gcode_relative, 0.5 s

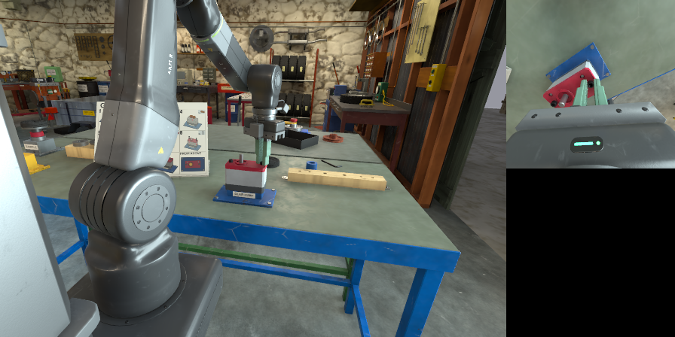R 435 -172 126, 0 1 -100, -47 -88 -1, 12. Base. Camera -264 -262 367, 92 15 -36, 17 -98 2

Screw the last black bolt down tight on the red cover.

G91 G1 X0.1 Y-0.1 Z0.4 A-0.2 B0.0 C-46.8 S0.0
